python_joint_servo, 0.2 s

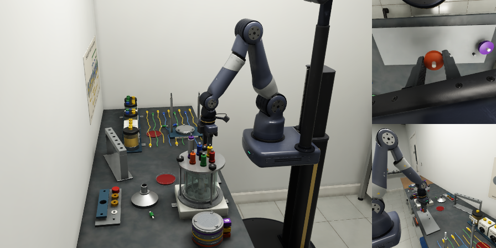R joints -12 28 116 0 35 -3, 374 67 959, 1 0 -100, -25 97 0, 32. Torso joints 582. Base. Camera 674 1534 1713, -12 -91 -39, -99 13 0
arm.servo_j([-0.207, 0.492, 2.022, 0.002, 0.618, -0.050])
arm.gripper.move(0.032)
torso.move(0.582)
base.move(0.000, 0.000, 0.000)

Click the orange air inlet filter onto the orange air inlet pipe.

arm.servo_j([-0.296, 0.421, 1.928, 0.001, 0.783, -0.047])
arm.gripper.move(0.000)
